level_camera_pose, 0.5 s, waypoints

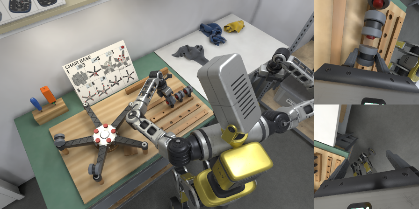R 577 867 747, 0 100 0, 96 0 -29, 110. L 76 1035 769, 42 89 -16, 54 -39 -75, 49. Base. Camera 1124, 0 81 58, 100 1 0
R644717437500600500596500471110 L519759442542589484554461425049 B500500500

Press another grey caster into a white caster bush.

L519757442542589484554461425039
